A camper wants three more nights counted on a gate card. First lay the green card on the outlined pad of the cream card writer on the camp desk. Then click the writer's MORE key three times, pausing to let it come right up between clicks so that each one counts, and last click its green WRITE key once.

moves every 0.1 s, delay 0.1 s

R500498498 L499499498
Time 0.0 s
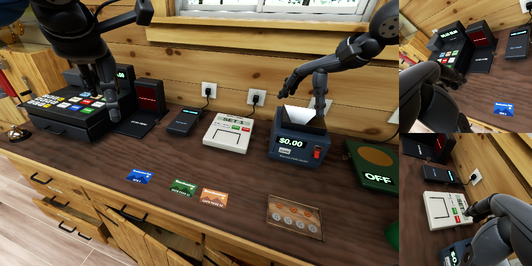C536 R567555356500600500458500591096t517487622i529606624m506607625r482607621e623501271 L456540329500600500542500409096t517513622i529394623m506393625r482393621e404514262

Rm500498500
Rm500481499r501490501
Rm500456486r504458495
Ri500499500m500445464r505437468
Rm500459458r503450449
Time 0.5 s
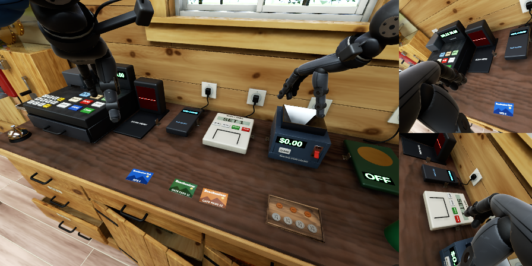C536 R567555356500600500458500591085t517487622i529606624m506572617r485577620e623501271 L456541329500600500542500409096t517513622i529394623m506393625r482393621e404514262

Rm500483470r501478455
Rm500496487
Rm500499494r500500492
Ri500499501m500500495
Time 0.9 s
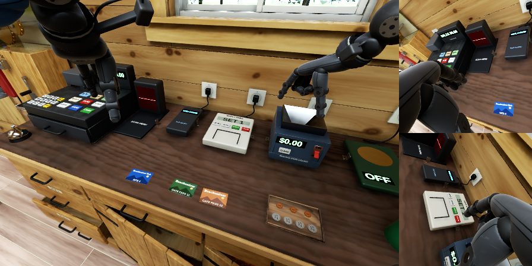C536 R567555356500600500458500591071t517487622i529605624m506544579r487540569e623501271 L456540329500600500542500409096t517513622i529394623m506393625r482393621e404514262

R496502499499499503500t500506502i499489502
R492507500498497508500t500511502i498484500
R490511500497495512500t500512501i499487498
R488514500496495515500t500511499i499490492
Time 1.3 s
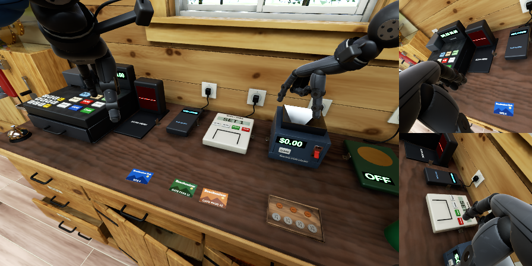C536 R565557356492600497455499589056t517495624i528591625m506544575r487540567e627508274 L456540329500600500542500409096t517513622i529394623m506393625r482393621e404514263

R485516500495495516500t500510494i499489486
R483517500494495516500t500512487i499490487
R481518500494495515500t500511485i500497493
R479520500493495515500t500506495i500501500
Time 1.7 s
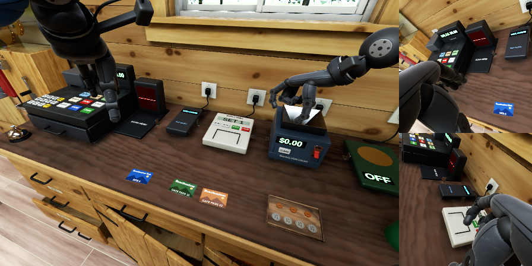C536 R557565357469594487449495586033t517511615i527577610m506544575r487540567e630522280 L456540329500600500542500409096t517513622i529394623m506393625r482393621e404514262

R476524499492496515500t500501502i500496498m500499498r500500498
R471527498491498515500t500500499i500501500m500499500r500501500
R466529497491500513500t500502498i500499500m500500499r500500499
R463531497491502509500t500500496i500501500m500500501r500500501
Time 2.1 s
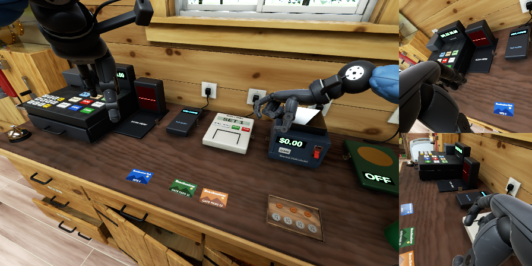C536 R545576356450582474446494584029t517514611i527577609m506543574r487541566e628537288 L456540329500600500542500409096t517513622i529394623m506393625r482393621e404514262

R463529495491504505500t500498502i500499499
R464526494492506501500t500500502i500496499m500500499r500500499
R467522493494508498500t500501498i500501500m500500501r500500501 L500498498
R470518493496509495500i500501500m500500501r500500501
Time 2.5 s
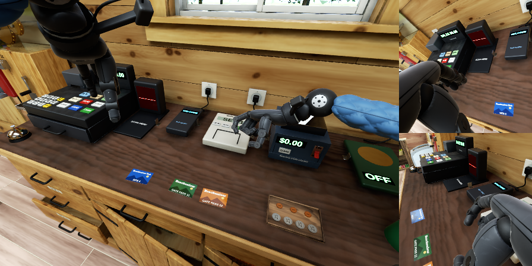C536 R529589354443575467452503588028t517514612i527575609m506544574r487540566e623554295 L456540329500600500542500409096t517513622i529394623m506393625r482393621e404514262

R473516493496509493500r500500501
R474514493497510492500
R475513493498512491500
R475513493499513490500
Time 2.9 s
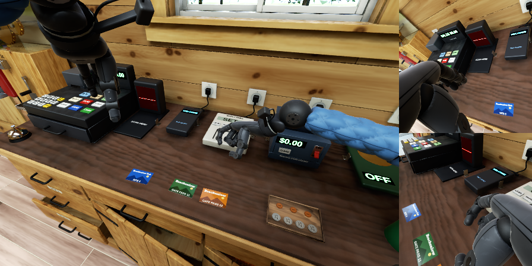C536 R517597352447580471466512593028t517516608i527577609m506544575r487540567e616563302 L456540329500600500542500409096t517513622i529394623m506393625r482393621e404514262

R475512492499513489500
R476511492499514488500
R477509493500514488500
R478508493501513488500
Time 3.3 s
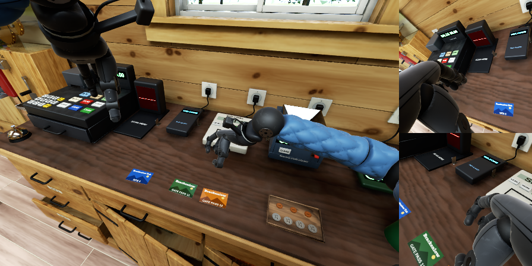C536 R507603349456587479488518598028t517516608i527577609m506544575r487540567e602574310 L456540329500600500542500409096t517513622i529394623m506393625r482393621e404514262

R480508493501513487500
R481508493501513487500
R482507492502513488500
R482506492502513488500
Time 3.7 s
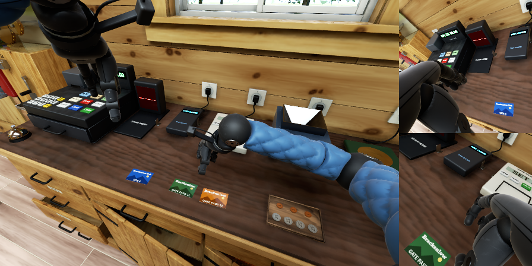C536 R498607347470594488511516598028t517516608i527577609m506544575r487540567e583580317 L456540329500600500542500409096t517513622i529394623m506393625r482393621e405514262

R483506493502513488500
R483505493502513487500e455499511
R482505492502513487500e458482516
R482505492503512488500e461461521
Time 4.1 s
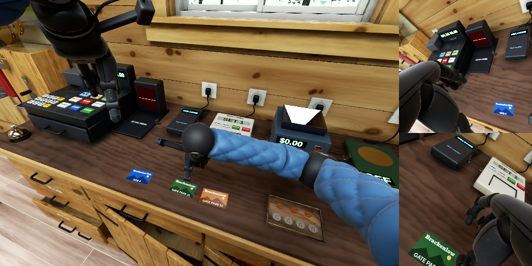C536 R491610344486599495533509594028t517516608i527577609m506544575r487540567e564578322 L456540329500600500542500409096t517513622i529394623m506393625r482393621e405514262

R486504494502510490500e466456519
R492502496502509492500e471465512
R496501497501506495500e482479506
Re492491502
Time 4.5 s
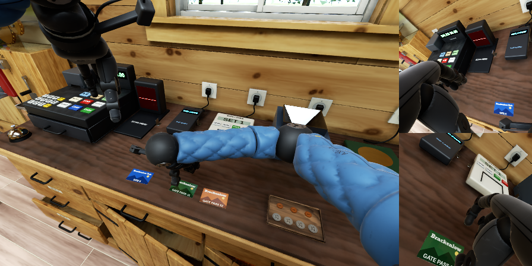C536 R487612343500600501547499588028t517516608i527577609m506544575r487540567e552563328 L457540329500600500542500409096t517513622i529394623m506393625r482393621e405514262

hold
hold
hold
hold
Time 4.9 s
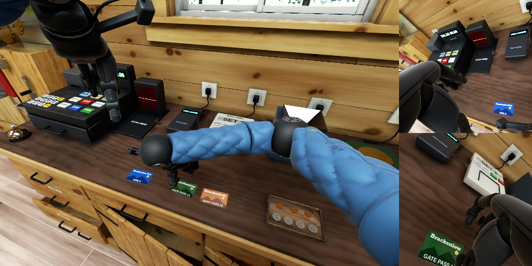C536 R487612343501600500548499588028t517516608i527577609m506544575r487540567e552563328 L457540329500600500542500409096t517513622i529394623m506393625r482393621e405514262

hold
R500497498
hold
hold
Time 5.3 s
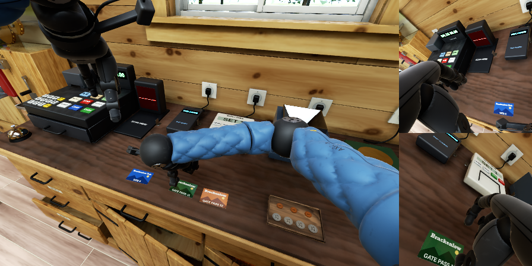C536 R487612342500600500548500588028t517516608i527577609m506544575r487540567e552563328 L457540329500600500542500409096t517513622i529394623m506393625r482393621e405514262

R500501499i500501500
R500509499t500494506i501506506e499499500
R501519499i500506507e498497501
R501526499i500505506e497496501
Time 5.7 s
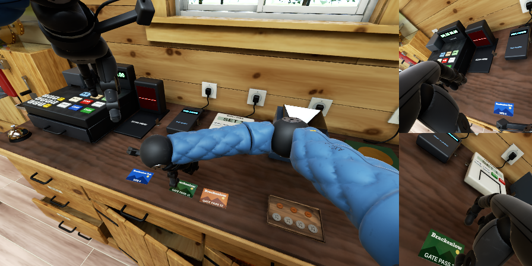C536 R487615342500600500548500588033t517512611i527581613m506544575r487540567e552562328 L457540329500600500542500409096t517513622i529394623m506393625r482393621e405514262

R501529499501500500500t500498502e496501499
R501524499e496505498
R501518498
R500512499
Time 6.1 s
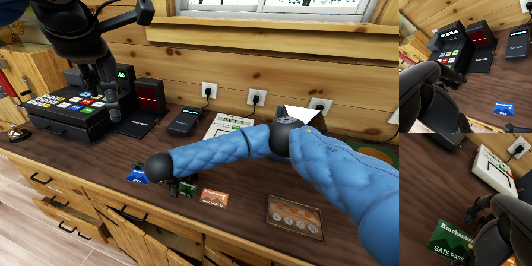C536 R487627342501600501548499588038t517509615i527584617m506544575r487540567e551564328 L457540329500600500542500409096t517513622i529394623m506393625r482393621e405514262

R500509499
R501507499
R501507499t501500501
Ri500499500
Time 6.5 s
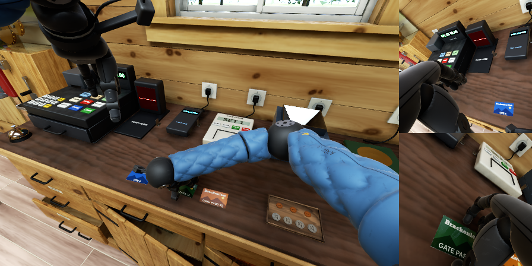C536 R486629343500600502548499588038t516509614i527584616m506544575r487540567e550565328 L456540329500600500542500409096t517513622i529394623m506393625r482393621e405514263

Rt501499502
Rt501503497i500496496
R501509499t501505494i499494493
R501510499t501505494
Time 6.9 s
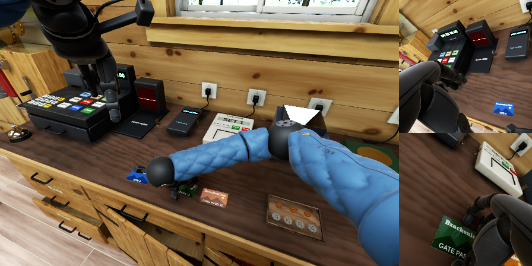C536 R486629343499600501548500588035t516511612i527581614m506544575r487540567e550565328 L456541329500600500542500409096t517513622i529394623m506393625r482393621e405514263

R502508499t501505497i500495497
R502506498t500505499i499495499
Rt500503500i500498500
R502505499m500500499r500500499
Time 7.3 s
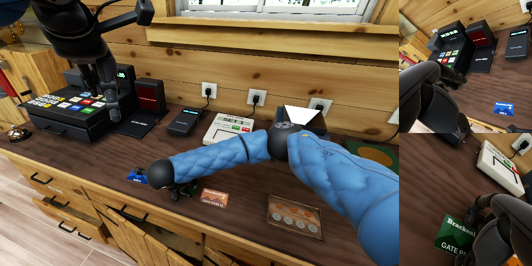C536 R486631343499600501548499588029t517515608i527578609m506544575r487540567e550566328 L456540329500600500542500409096t517513622i529394623m506393625r482393621e405514263

R502501499t501504500i500495499m500500497r500500497
R502497499
R502493499t500504500m500500497r500500497
R501489499m500500497r500500497
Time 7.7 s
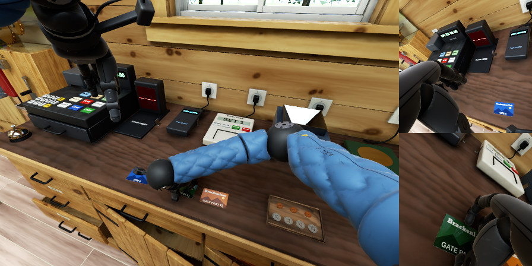C536 R487630342500600501548499588029t517515608i527578609m506544572r487540564e551565327 L456541329500600500542500409096t517513622i529394623m506393625r482393621e405514262

R501487499
R500488499m500500497r500500497
R500492499
Rm500500497r500501497
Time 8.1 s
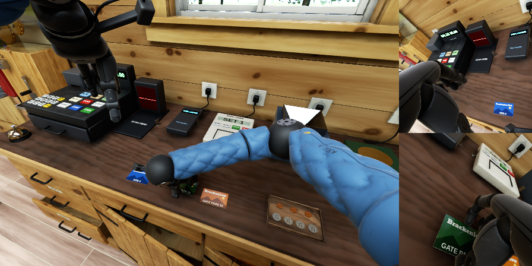C536 R487626343500600501548499588029t517515608i527578609m506544569r487540561e551563328 L457540329500600500542500409096t517513622i529394623m506393625r482393621e405514262

hold
hold
R503491502m500501498r500501499
R507483507e505482505
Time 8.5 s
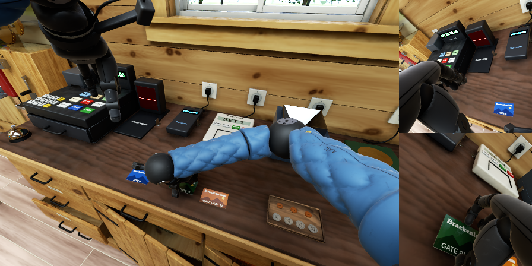C536 R487625343501600501548499588029t517515608i527578609m506544566r487541558e552563328 L457540329500600500542500409096t517513622i529394623m506393625r482393621e405514262

R512478515e510472507
R516477521e517476505
R522478529
R527480534
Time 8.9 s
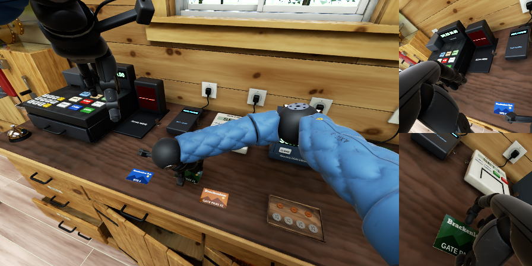C536 R493616351500600501548499588029t517515608i527578609m506545565r487542558e559553330 L457540329500600500542500409096t517513622i529394623m506393625r482393621e405514262

R530484538
R530488538
R530491539e521491498
R530493539e519495497
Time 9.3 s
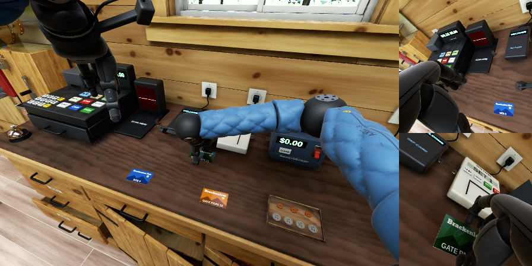C536 R505610368500600501548499588029t517515608i527578609m506545565r487542558e571548330 L456540329500600500542500409096t517513622i529394623m506393625r482393621e405514262

R530496539
R530499539500501500500
R529502538
R528504536
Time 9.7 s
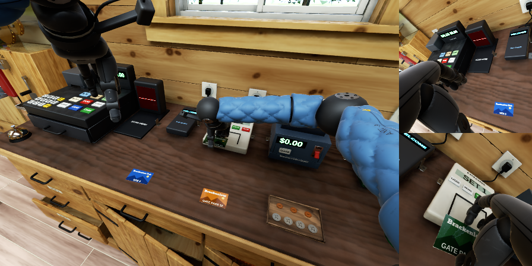C536 R519610386500600500549500587029t517515608i527578609m506545565r487542558e577549328 L457540329500600500542500409096t517513622i529394623m506393625r482393621e405514262

R524506531
R519507524
R513507516
R508506510
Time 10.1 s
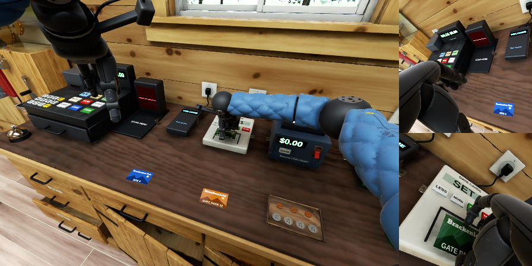C536 R528613399500600500549500587029t517515608i527578609m506545565r487542558e577551328 L457540329500600500542500409096t517513622i529394623m506393625r482393621e405514262

R503503504
hold
hold
hold
